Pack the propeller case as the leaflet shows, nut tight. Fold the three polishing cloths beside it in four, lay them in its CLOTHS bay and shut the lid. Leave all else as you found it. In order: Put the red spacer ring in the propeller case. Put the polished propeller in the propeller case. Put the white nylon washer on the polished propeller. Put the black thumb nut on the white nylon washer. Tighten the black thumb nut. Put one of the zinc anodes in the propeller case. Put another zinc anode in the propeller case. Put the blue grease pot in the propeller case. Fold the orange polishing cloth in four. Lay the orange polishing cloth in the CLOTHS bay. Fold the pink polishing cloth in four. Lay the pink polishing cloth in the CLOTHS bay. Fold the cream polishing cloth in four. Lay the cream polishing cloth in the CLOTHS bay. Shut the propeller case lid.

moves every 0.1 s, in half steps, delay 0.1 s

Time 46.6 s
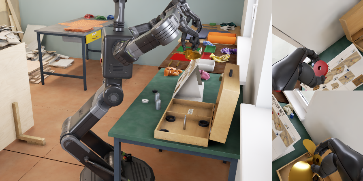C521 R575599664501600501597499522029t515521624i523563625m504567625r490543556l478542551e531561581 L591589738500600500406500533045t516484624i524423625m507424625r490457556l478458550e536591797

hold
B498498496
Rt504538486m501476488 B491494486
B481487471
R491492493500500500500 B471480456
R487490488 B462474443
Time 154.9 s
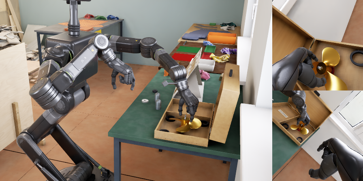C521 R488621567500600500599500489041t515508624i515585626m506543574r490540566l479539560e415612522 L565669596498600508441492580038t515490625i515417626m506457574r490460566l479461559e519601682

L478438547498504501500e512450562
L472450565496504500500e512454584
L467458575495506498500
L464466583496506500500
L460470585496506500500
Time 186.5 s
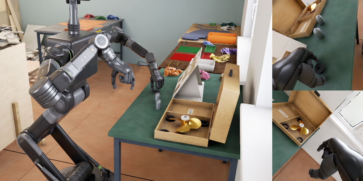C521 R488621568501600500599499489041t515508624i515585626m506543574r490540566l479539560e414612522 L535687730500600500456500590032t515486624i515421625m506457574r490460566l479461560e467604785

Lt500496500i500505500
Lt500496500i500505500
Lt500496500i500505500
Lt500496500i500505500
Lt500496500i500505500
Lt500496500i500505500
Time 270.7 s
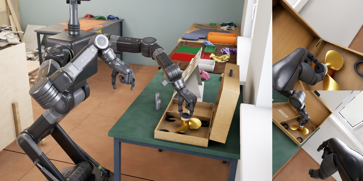C521 R488621567500600500599500489041t515508624i515585626m506543574r490540566l479539560e415612522 L565668596500600501427499569017t519476625i515433626m506455562r490458556l478458551e520603685

L496498501500534500500
L497498503498534501500t493485496
L497498503498530501500
L502496506499522498500
L502498506499514498500
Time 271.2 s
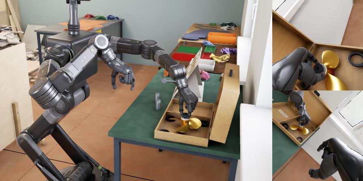C521 R488621567501600500599499489041t515508624i515585626m506543574r490540566l479539560e414612522 L564668595499600500449499586016t519475624i515433626m506455562r490457556l478458551e520607686

L502498506500512500500t493486497i503515496
L500498506500512500500
L500498504500512500500t492487497
L502498506502512499500
L500498506502512499500t491487496
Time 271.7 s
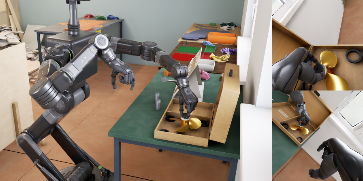C521 R488621567500600500599500489041t515508624i515585626m506543574r490540566l479539560e415612522 L564668595500600500459500591015t519475625i515433626m506455562r490457556l478458551e520609686

L500498504500512500500
L500498506500508500500
hold
hold
L499498503500500500500t494490497i501510497
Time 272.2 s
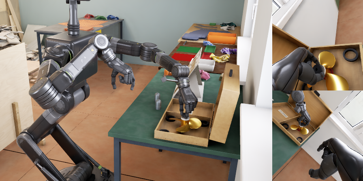C521 R488621567501600500599499489041t515508624i515585626m506543574r490540566l479539560e415612522 L563668595499600500466499594014t517475624i516435625m506455562r490457556l478458551e520610686

Lt498497499i500503499
Lt501501500i500499500
Li500498500
Lt500502500i500497500
Lt499502500i500497500
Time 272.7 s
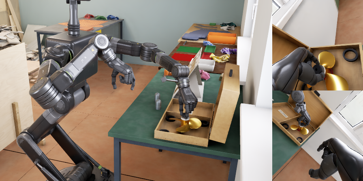C521 R488621567500600500599500489041t515508624i515585626m506543574r490540566l479539560e415612522 L563668595499600500466500594016t518476624i516434625m506455562r490457556l478458551e520610686

Lt499505500i500494500m500501502r500501501l500501501
Lt498505500m500501505r500500503l501503503
Lt498502500i499496500m500501506r500501504l501503504
Lt498499500m500500506r500503504l501501505
Lm500500506r500502506l500500504
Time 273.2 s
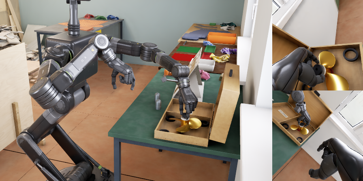C521 R488621567500600500599500489041t515508624i515585626m506543574r490540566l479539560e415612522 L563668595499600500466499594024t516481624i515427625m506456568r490458559l479461554e520610686

Lm500500505l500500502
Lm500501504l500500502
Lm500500502r500500502
Ll501500502
hold
L500498504500486500500r500500501
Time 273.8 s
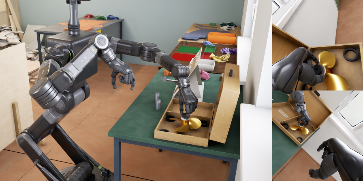C521 R488621567500600500599500489041t515508624i515585626m506543574r490540566l479539560e414612522 L563668595499600500466499594022t515479624i515427625m506456574r490460565l478461558e520610686

L499498509500462500500l500500501
L498496512500444500500
L495498510500436500500
L497498508500434500500
L496498506500432500500i500502500
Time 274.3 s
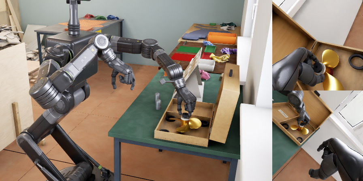C521 R488621567500600500599500489041t515508624i515585626m506543574r490540566l479539560e414612522 L563668596499600500433499575023t515479624i515425625m506456574r490460566l478461560e521605688

L497498508499432498500
L497498508499432498500i500505500
L498498507500432500500
L497498508501444502500i500507499
L494498507500468500500i500507499
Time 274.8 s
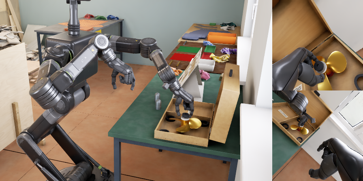C521 R488621567500600500599500489041t515508624i515585626m506543574r490540566l479539560e415612522 L563668597500600500405500531024t515479624i515424626m506456574r490460566l478461560e519603681

Li500507499
L495498504i500507499
L497498503i500508499
hold
Li500508499
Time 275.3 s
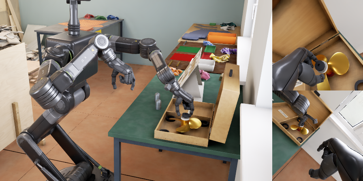C521 R488621567500600500599500489041t515508624i515585626m506543574r490540566l479539560e415612522 L563668598501600500402501517023t515479624i515426626m506456574r490460566l478461560e518603678

Li500508498
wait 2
Lt500495500i501502500
L494498500i501500500
L496500500t500495500
Lt500495500i500501500
Lt500496500i500501500
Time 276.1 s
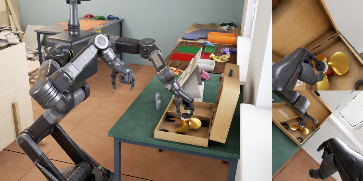C521 R488621567501600500599499489041t515508624i515585626m506543574r490540566l479539560e414612522 L563668597501600500402501517018t515474624i515425625m506456574r490460566l478461560e518603678

Lt500496500i500500501
Lt500496500i500501500
Lt500496500i500501500
hold
Lt500499499i501505499
Lt500494498i501510499m500500498r500500498l501500499
Lt501490496i502515497m500500497r500500497l501500497
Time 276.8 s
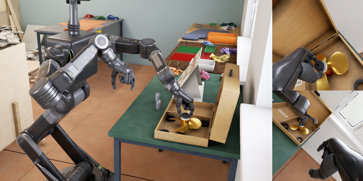C521 R488621567500600500599500489041t515508624i515585626m506543574r490540566l479539560e415612522 L563668597500600500402500518013t515469624i515424625m506456574r490460566l478461560e518603678

L499496503t501488496i502515497m500500497
Lm500500497r500500497
Lt501489497m500500497r500500497l501500498
Lm500500497l501500498
Lm500500497r500500497l500500498
Lm500500497r500500497l500500498
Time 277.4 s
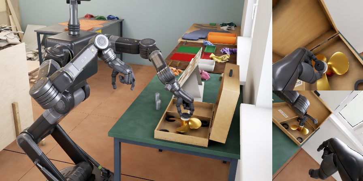C521 R488621567500600500599500489041t515508624i515585626m506543574r490540566l479539560e415612522 L563668597500600500402500518012t515468624i515426625m506456569r490460562l479461556e518603678

hold
Lm500500497r500499497l500499498
hold
hold
L496496501500512500500m500499498r500499499l500499499
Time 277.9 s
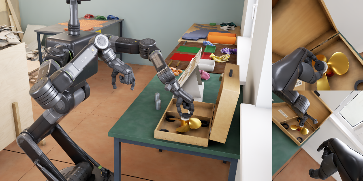C521 R488621567500600500599500489041t515508624i515585626m506543574r490540566l479539560e415612522 L563668597500600500402500518012t515468624i515426625m506456564r490460557l479460552e518603678

L499496503501536502500
L499498503499558503500
L498496501498566501500r499499499l500499499
L496496501498568501500
L496496500498568501500
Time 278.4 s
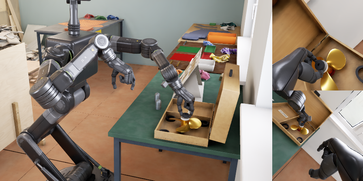C521 R488621567500600500599500489041t515508624i515585626m506543574r490540566l479539560e415612522 L564668598500600500415499553011t517467624i514426625m506455563r490458556l478458551e520604685

L496498500498560501500t498491497r500499499
L495496498498544501500t499494498
L493496498498528501500r500499500
L493498498498522501500
L496496500498520501500
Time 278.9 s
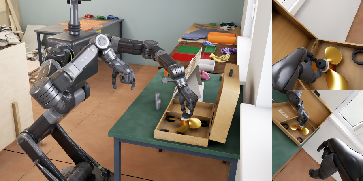C521 R488621567500600500599500489041t515508624i515585626m506543574r490540566l479539560e414612522 L566668599500600501440499580005t514462622i514429625m506455563r490457556l478458551e521607691

L496496500498520501500
L496496500501520502500
L496498500501520502500
L496498500498520501500i502510498
L496496501498518501500
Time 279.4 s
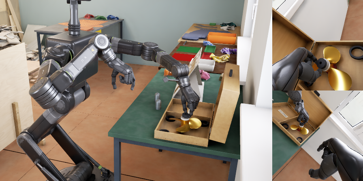C521 R488621567500600500599500489041t515508624i515585626m506543574r490540566l479539560e414612522 L567668599500600501454499589003t515461622i515431624m506455563r490457556l478458551e521610690

L496496501500518500500
L496498501501518502500t502497499i502507498
hold
hold
L492496501500502500500
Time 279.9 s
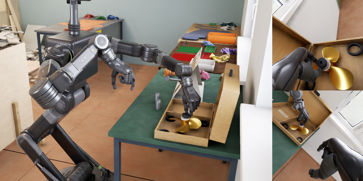C521 R488621567500600500599500489041t515508624i515585626m506543574r490540566l479539560e414612522 L568668599500600500465500594000t516459621i515433624m506455563r490457556l478458551e520612689

hold
Lt500499500
L497496503500500500500t500501500i501506499m500500501l500501501
Lt500509502i501501500m500501505r500502503l501502502
Lt499517503i500496501m500501506r500502507l501501504
L497498503t499519503i500494501m500502508r500502505l501502505
Li500495501m500500507r500501503
Li500496501r500500502l500500502
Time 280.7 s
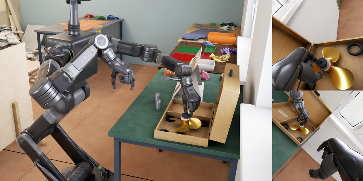C521 R488621567501600500599499489041t515508624i515585626m506543574r490540566l479539560e414612522 L568668600500600500466500594015t515473624i515429625m506456569r490459561l479460555e520612689

Li500498500m500499503r500500502l500500502
Li500501500r500500502
Lr500500502l500500502
Lr500500502
Lr500500502
Ll501500501
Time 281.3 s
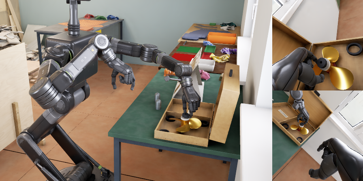C521 R488621567500600500599500489041t515508624i515585626m506543574r490540566l479539560e414612522 L568668600500600500466500594023t514480624i515427626m507456574r490460565l478460559e520612688

hold
Ll501501501
L499498503500496500500
L499498503500474500500
L499498503500452500500
L496496501500438500500
L496496501500436500500
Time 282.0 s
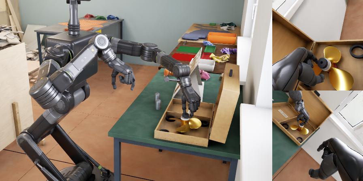C521 R488621567500600500599500489041t515508624i515585626m506543574r490540566l479539560e414612522 L568668600500600501451499587023t514480624i515427626m507456574r490460566l479461560e521610690

L498496501499432498500
L499498503499432498500
L498498501500432500500
L499498503498432501500
L498496501500434500500
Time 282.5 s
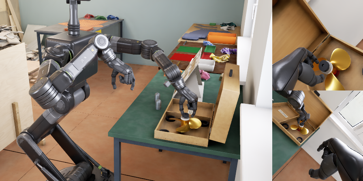C521 R488621567500600500599500489041t515508624i515585626m506543574r490540566l479539560e414612522 L568668600500600500412500547023t514480624i515427626m507456574r490460566l479461560e520606685

L499498503500456500500
hold
L499498503500496500500
hold
hold
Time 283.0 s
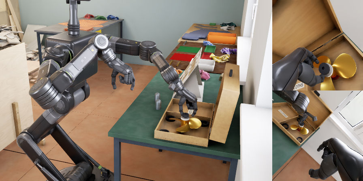C521 R488621567500600500599500489041t515508624i515585626m506543574r490540566l479539560e415612522 L568668600500600500401500517023t514480624i515427626m507456574r490460566l479461560e518606679

Lt501499500
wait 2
Li500503500
Li500506500
hold
Li500506500
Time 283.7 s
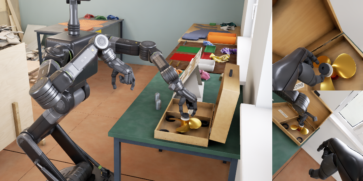C521 R488621567500600500599500489041t515508624i515585626m506543574r490540566l479539560e415612522 L568668599500600500401500517021t515479624i515431626m507456574r490460566l479461560e518606678

Li500506500
Li500506500
Li500506500
Li501506500
Li501506500
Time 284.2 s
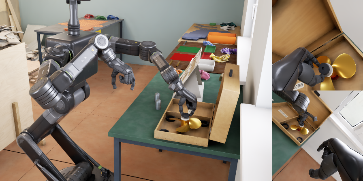C521 R488621567500600500599500489041t515508624i515585626m506543574r490540566l479539560e415612522 L568668599500600500401500517016t515479625i515439626m507456574r490460566l479461560e518606678

L499498503i501506500
Li500506500
Lt500497500
Lt501492499i501505498m500500499r500500499l500500499
Lt501490499i501506497m500500497r500500497l500500497
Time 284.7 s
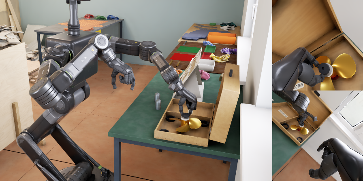C521 R488621567500600500599500489041t515508624i515585626m506543574r490540566l479539560e415612522 L568668599500600500401500517013t515479625i516446626m507456574r490460566l479461560e518606679

Lt501493499i501504498
Lt501492499i501506498m500500497r500500497l501500497
Lt502491498i501507498m500500497r500500497l501499497
Lt502490498i501508497m500500497
Lt502490498i501509497m500500497r500500497l500500498
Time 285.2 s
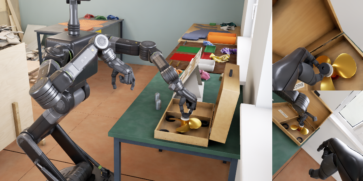C521 R488621567501600500599499489041t515508624i515585626m506543574r490540566l479539560e415612522 L568668600500600500401500517007t514474624i517449625m507456570r490460562l479461555e518606679

Lt502489497i502510496m500500497r500500497l500500498
L498496501t503488497i502511496m500500497l500500498
L496496501t503488497m500500497r500499497l500499498
L496496500t503490498i502510496m500500497
Li502509497l500499499
Lm500499498r500499499l500499499
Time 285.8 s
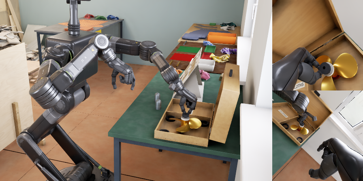C521 R488621567500600500599500489041t515508624i515585626m506543574r490540566l479539560e414612522 L568668600500600500401500517000t513466622i518453624m507456565r490460558l479460552e518606679

Lt503494498
Lt503491498i500509496r499499499l500499499
L492496497r499499499
L493492498t502492499r499498499
L494488500500504500500i500508496
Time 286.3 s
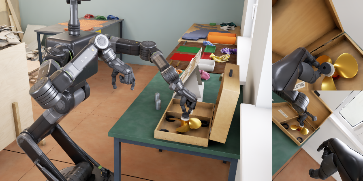C521 R488621567500600500599500489041t515508624i515585626m506543574r490540566l479539560e414612522 L568668601500600500401500517000t513463622i519453624m507455563r490458556l478458551e518606679

L493482498500508500500
L492476497498510501500
L489472494498510501500i502509497
L488472492498510501500t502502501i500497501m500502508r501502507l501502506
L487472488498512501500t502499502m500502512r501503510l501503509
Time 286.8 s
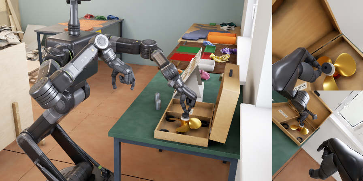C521 R488621567500600500599500489041t515508624i515585626m506543574r490540566l479539560e414612522 L567664600500600500403500523000t513462623i518452625m507455563r489457556l478458551e519605681

L489474487498512501500
L491478493500510500500t501496501
L495486498t501494500i500499500
Lt501495498i500505498m500499499
Lt501491497i501510497m500500497r500500498l500500498
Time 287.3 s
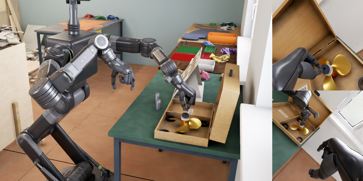C521 R488621567500600500599500489041t515508624i515585626m506543574r490540566l479539560e414612522 L565659597500600500405500530000t514460625i517447626m507457574r490460566l479461560e519602681

Lt502489495i502514495r500500497l501500497
Lt501492497i501508497m500501497r500500498l501500498
Lt501500500i500497501m499501504r500500499
Lt501518503i501475504m499497523
Lt499533503i503458502m498476546r500500501l500500501
